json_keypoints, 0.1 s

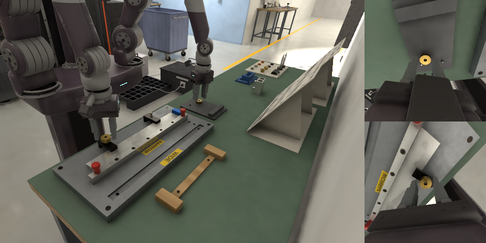R 310 -141 58, 0 0 -100, -70 -71 0, 38. L 339 345 20, -1 0 -100, -33 -94 0, 37. Base. Camera 799 -440 453, -48 69 -54, 80 60 5
{"right": {"points": [310.8, -140.5, 177.9, 330.6, -120.0, 57.7, 289.9, -161.3, 58.0]}, "left": {"points": [340.4, 345.3, 139.5, 329.9, 318.1, 19.7, 348.9, 372.1, 19.4]}, "base": [0.0, 0.0, 0.000]}

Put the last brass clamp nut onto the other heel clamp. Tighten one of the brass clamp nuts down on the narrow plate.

{"right": {"points": [310.8, -140.3, 169.1, 331.0, -119.7, 49.1, 290.2, -161.0, 49.2]}, "left": {"points": [340.4, 345.4, 123.4, 330.2, 318.4, 3.5, 349.2, 372.4, 3.4]}, "base": [0.1, 0.1, 0.000]}
